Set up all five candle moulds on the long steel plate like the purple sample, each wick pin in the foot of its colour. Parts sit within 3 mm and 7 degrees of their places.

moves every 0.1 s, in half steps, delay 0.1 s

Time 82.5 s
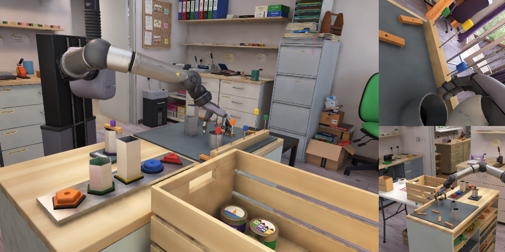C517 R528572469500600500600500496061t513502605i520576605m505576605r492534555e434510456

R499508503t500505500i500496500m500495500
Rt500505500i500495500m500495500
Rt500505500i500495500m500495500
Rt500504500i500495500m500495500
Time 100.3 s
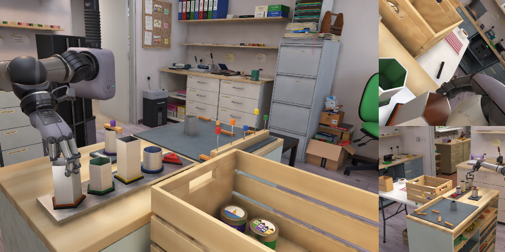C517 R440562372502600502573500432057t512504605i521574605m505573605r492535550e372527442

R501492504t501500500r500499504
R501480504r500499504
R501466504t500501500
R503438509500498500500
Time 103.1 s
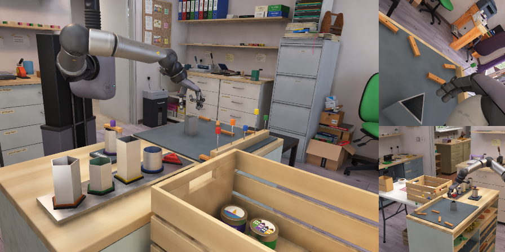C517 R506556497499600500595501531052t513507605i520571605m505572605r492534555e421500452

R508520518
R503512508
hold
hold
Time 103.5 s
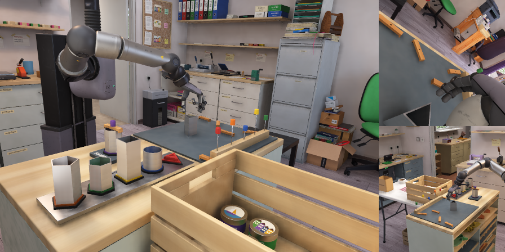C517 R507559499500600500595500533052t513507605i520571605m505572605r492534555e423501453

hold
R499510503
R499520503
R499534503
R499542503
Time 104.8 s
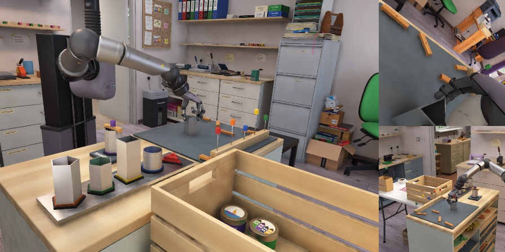C517 R507567499500600500595500533037t513514605i520563605m505564606r492534555e425503453

Rt500499500i500499500m500494500
Ri500501500m500494500
Rm500494500
Rt500505500i500497500m500498499
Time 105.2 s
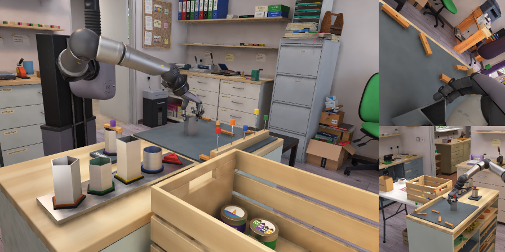C517 R507567499500600500595500533036t513512605i520562606m505559606r492534555e425503453

R501496502t501513498i499492499m500497498r500500499
R501486502t501521496i499489498m500494497r500500497
R499472498t501519496m500492497
R494466481500510500500t501514497i499493498m500493497
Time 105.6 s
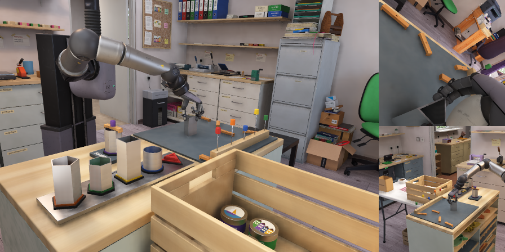C517 R507567499500600500595500533031t513516604i521560606m505558605r492534553e424502453

R491464459500520500500r500500498
R483470423498536501500r500500498e453496478
R477472392498548501500t501513498r500500498e437502470
R468474361500562500500t501514497i498492498r500500498e426506468
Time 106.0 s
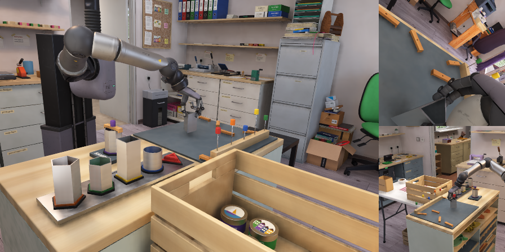C517 R506562491500600500598500521031t513516604i521560605m505558605r492534551e418501450

R465472339500572500500t501516497m500492498r500500498e420510468
R461472327500578500500t501518496i498491498m500492497r500501498
R461472321498582501500t501519496i498490498m501491497
R461472321498582501500
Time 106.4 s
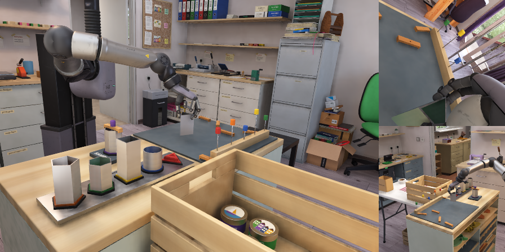C517 R501558466500600501599500483030t513516604i521560605m504558605r492535548e406503445

R461474327498578501500r500501499
R465478345498570501500e470512491
R472486370498558501500
R480508408498542501500
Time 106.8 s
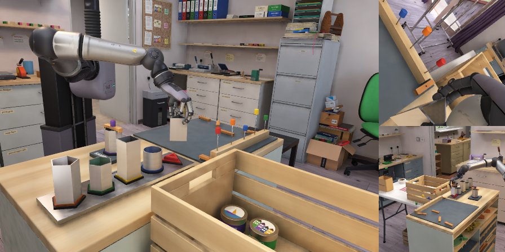C517 R495554440500600501584500445030t513516604i521560605m505558605r492536547e400504443

R487528441498528501500
R492534469
R496530487t500516497i498491498m500492498
R499522496t500512497i498493498m500494498
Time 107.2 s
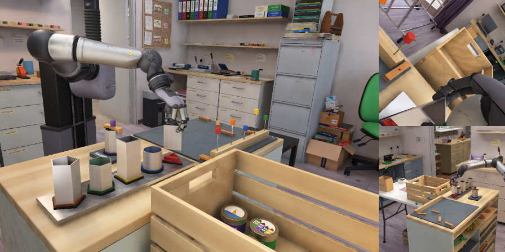C517 R493558429500600500574500433030t513516604i521560605m505558605r492536547e400506443

R499516503500502500500
hold
Rt501513498
hold
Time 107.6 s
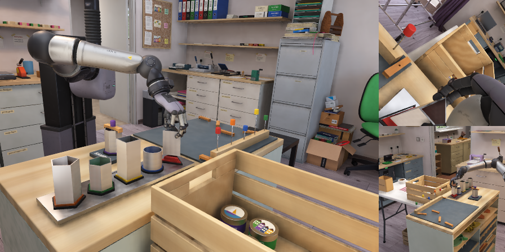C517 R493560429500600500573500432031t513515604i521559605m505558605r492536547e401506443

R501498502
hold
hold
R501500502498500501500
R499502503497500503500
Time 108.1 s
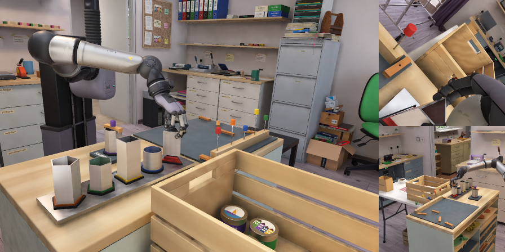C517 R493560429500600500573500432031t513515604i521559605m505558605r492536547e401506443

R499502503495500504500
R499502503
R501502502
R501502502
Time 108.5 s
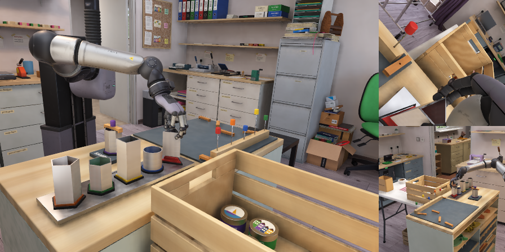C517 R493561429498600498573500432031t513515604i521559605m505558605r492536547e402506443

R501504502
R499504503
R499506503
R499508503
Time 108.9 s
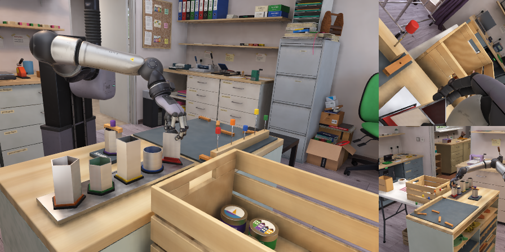C517 R493562429498600498573500432031t513515604i521559605m505558605r492536547e402506443

R499508503
R499510503t500510498i499495499m501496499
R501508502t500503500i499498500m500499500
R501508502t500499500i500501500m500501500
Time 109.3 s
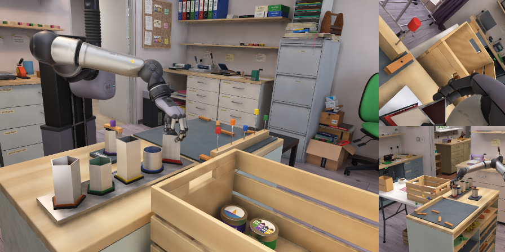C517 R493564429498600498573500432031t513515604i521560605m505558605r492536547e402506443

Rt500498500i500502500m500502500
R499502503i500501500
hold
hold
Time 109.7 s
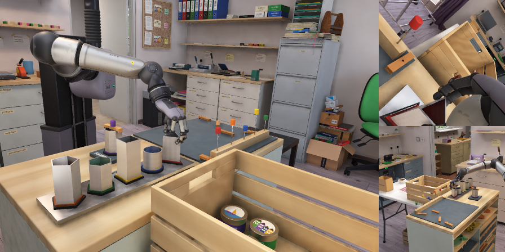C517 R493565429498600498573500432035t513513604i521562605m504560606r492536547e402506443

hold
Rm500499500
Rt500496500i499504500m500504500
Rt500495500i499508500m500510499r500499504
R501496502t500497500i499509499m501510499
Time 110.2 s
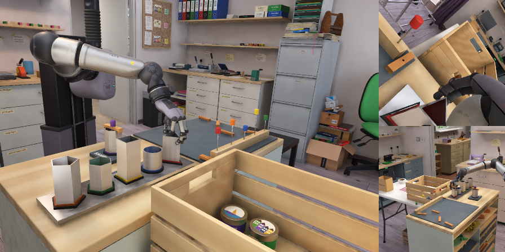C517 R493565429498600498573500432042t512510604i520565605m505564605r492535548e402506443

R501494502i500504500m501505500r500499505
R501492502r500499504
R501482502r500499504
R499470504t500506500i500495500m500496500
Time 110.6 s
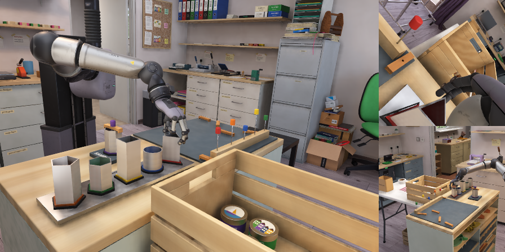C517 R493563429498600498573500432048t512509604i520569605m506569605r492534555e402506443

R501448510500498500500i500489500m500490500
R503434520501494502500i500495500m500495500
R511440545501486502500t500504500i500495500m500495500
R519460576501478502500t500504500i500497500m500497500e508486506
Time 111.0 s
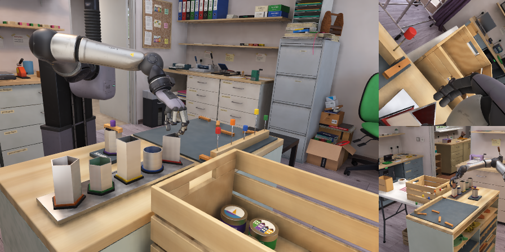C517 R494556431497600498575501434035t513515604i520562605m505562605r492534555e402503444

R528486611500466500500t500504500
R535506638502456499500t500501500
R540518657502448499500t501508499i499495499m500495499r500500499
R542522669502446499500t500503500i500498500m500498500r499500500
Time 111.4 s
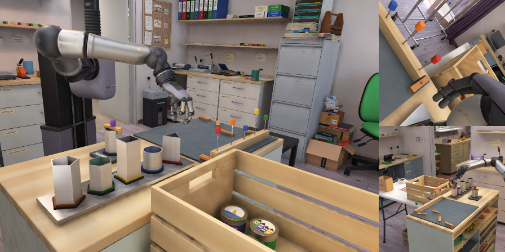C517 R499555450498600498587501451027t513519604i520558605m505559605r492534555e406501445

R542524676502444499500t499500500i500501500m500501500e565488525
R542524676503444501500t499498500r500500501
R542526676504444501500t500498500
R542524676504444499500
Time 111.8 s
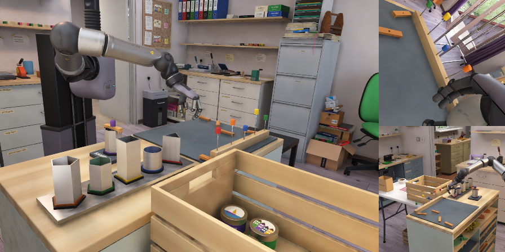C517 R505559477498600498598502479027t512520604i520559605m505559605r492534556e417499450

R544524677504444499500e591498552
R542524678502444499500e593504558
R544524677502444499500e596512565
R544524675502444499500e594516574
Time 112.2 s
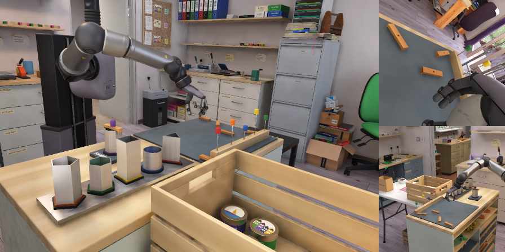C517 R513563508499600499599502514027t513520604i520559605m505559605r492534556e432498459

R542526676504444499500e592524581
R542524676504444499500e589530589
R541524674503444497500e583540592
R540522666501446497500e577546597
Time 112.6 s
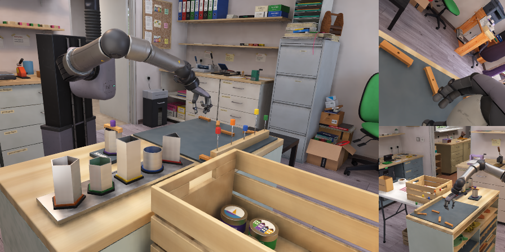C517 R520567535499600499590501543027t513520604i520559605m505559605r492534556e446502473

R535520649501452497500e567550594
R529520625501460497500e550548580
R520524590502472499500
R511528558502482499500
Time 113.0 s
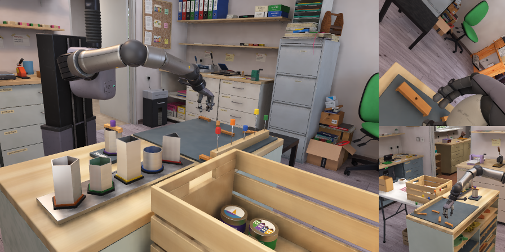C517 R524570553500600500580501560027t513520604i520559605m505559605r492534556e455510486

R505526528
R502520512
hold
hold
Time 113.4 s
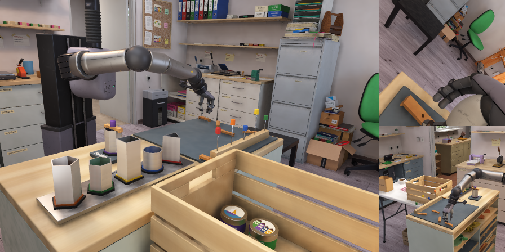C517 R525574556500600500578500563027t513520604i520559605m505559605r492534556e457513489

hold
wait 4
R497498499
hold
hold
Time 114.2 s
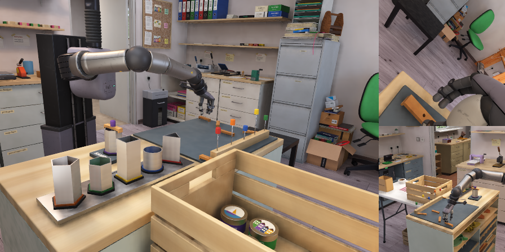C517 R525574556500600500578500563027t513520604i520559605m505559605r492534556e457513489

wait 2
R499508503
R498516501
R498526501
R498530501
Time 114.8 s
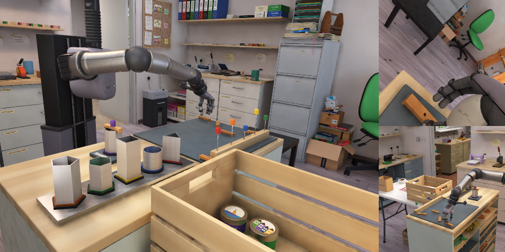C517 R525576556500600500578500563027t513520604i520559605m505559605r492534556e457514489

R499526503
R499518503t500504500i500496500m500496500
R499512503m500495500
R498508501t500504500i500495500m500495500
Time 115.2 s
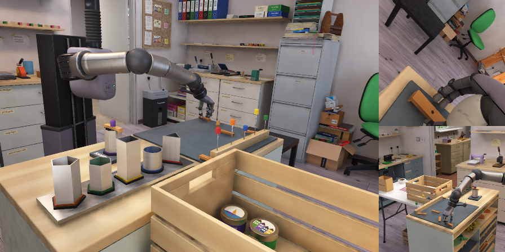C517 R525580556500600500578500563024t513521604i520557605m505558605r492534556e457515490

Rt500504500i500495500m500495500
Ri500495500m500495500
Rt500503500i500495500m500495500
Rt500499500i500495500m500497500
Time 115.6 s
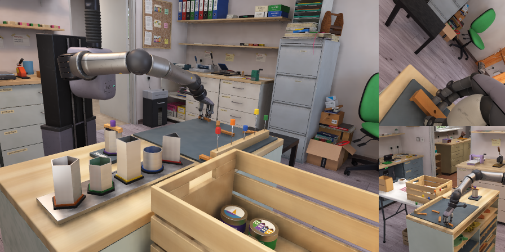C517 R525581556500600500578500563014t513525604i520552605m506552605r492534556e457515490

Rt500505499i499498499m500498499r500500499
Rt501513496i499496498m499496497r500500498
R498498501t502519493i499494497m499494496r500500497
R498486501t502517495
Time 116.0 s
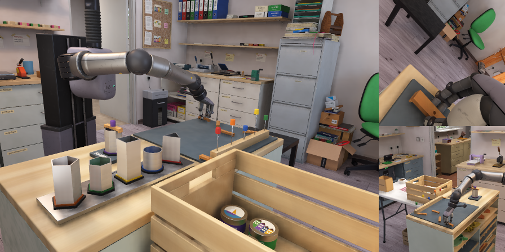C517 R525581556500600500578500563012t513526604i520550605m505550605r492534554e457515490

R498470501i498492497m500492497r500500498
R497442491499504498500r500500498e491472486
R492420477499510498500t501515495r500500498e483456474
R485418448500524500500e470442455
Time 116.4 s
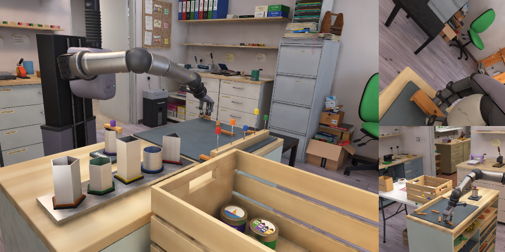C517 R525576555500600500578500562011t513527604i519551605m505550605r492534552e456512488

R475428418500536500500r500500498e456432439
R465448381500552500500e441430423
R458462354500564500500e427434415
R452470337500572500500r500501498e418444411
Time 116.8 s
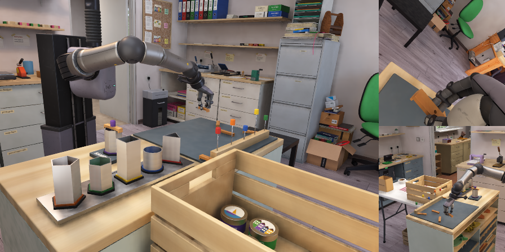C517 R520565539500600500591500541011t513527604i519551605m505550605r492534549e448501477

R449474329500576500500e413452415
R449476327501576502500e412466420
R449476327501576502500e410474427
R447478328501576502500r500501499e410484433
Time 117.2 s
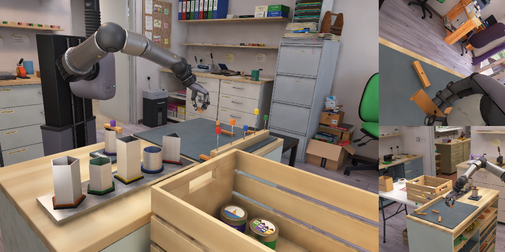C517 R514561515500600500600500506011t513527604i519551605m505550605r492535548e434495464

R445478329498578501500e410490439
R441478330498578501500e411498443
R439476329498578501500e413502449
R433476331498578501500e415506454
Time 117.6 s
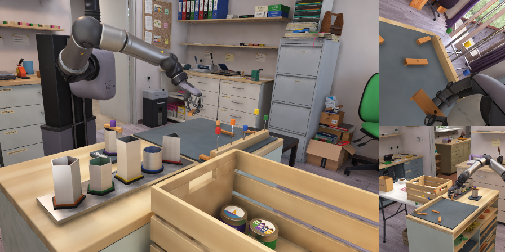C517 R506558487500600500594500465011t513527604i519551605m505550605r492536547e420494454

R429476332498578501500e417512460
R426478335499578503500e421516465
R422478336499578503500e425520470
R418478337499580503500e430524473
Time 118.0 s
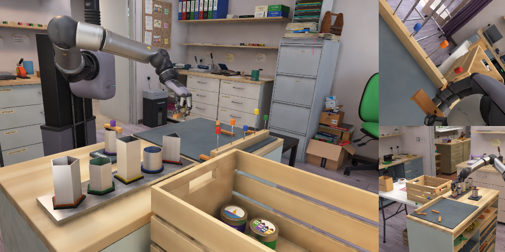C517 R495554461501600500571500430011t513527604i519551605m505550605r492536547e407496448

R415476339499580503500
R410476343498578501500
R406476344498578501500
R400476346498578501500
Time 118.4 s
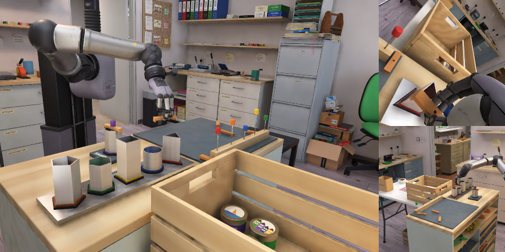C517 R482551435501600500536500407011t513527604i519551605m506550605r492536547e397500444

R399476348501578502500
R395476349501578502500e468524492
R393476350501578502500e481518494
R393476350499578503500e492514496
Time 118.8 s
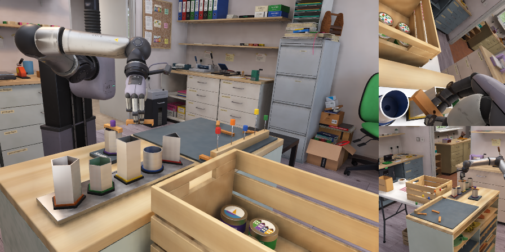C517 R466547411501600501495501400011t513527604i519550605m506550605r492536547e391504443

R394476352499578503500
R396478358499574503500t500516495i500492498r500501500
R403482366498570501500
R416500387498560501500
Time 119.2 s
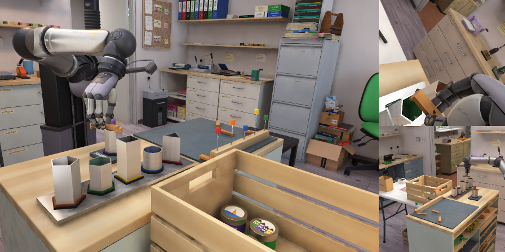C517 R450544388500600501455501411011t512527604i520550605m506550605r492536547e393504443

R434522410498548501500
R457544441498532501500
R476554466
R489546485498508501500
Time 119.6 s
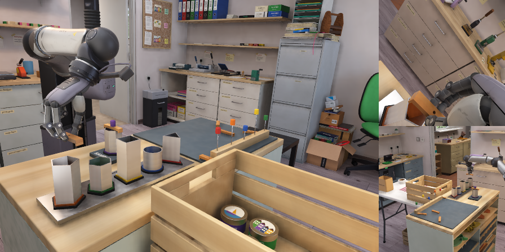C517 R440548374500600501434501425011t511527604i520550605m506551605r492536547e399505443

R494532496
R498520501
R499514503t503516494
hold
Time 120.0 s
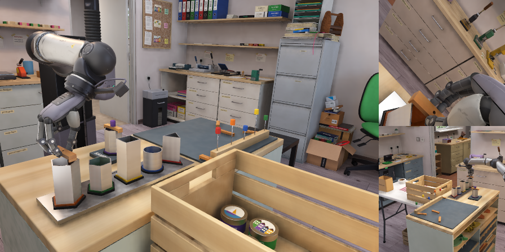C517 R439554372500600500432500427011t512527604i520550605m506551605r492536547e400507443

hold
hold
hold
hold
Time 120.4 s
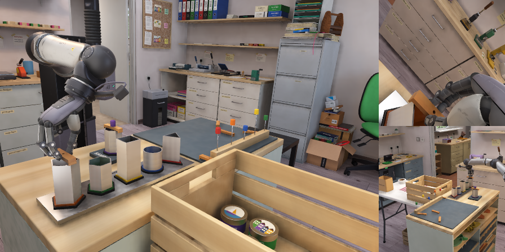C517 R439555372500600500432500426011t512527604i520550605m506551605r492536547e400507443

hold
hold
R501498504
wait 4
R499498504497502503500
R499498504494504506500
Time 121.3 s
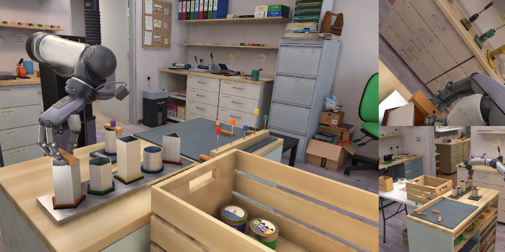C517 R439555373499600500432499427011t512527604i520550605m506551605r492536547e400507443

R499498504494506508500
R499500504494506508500
R499502503
R499506503
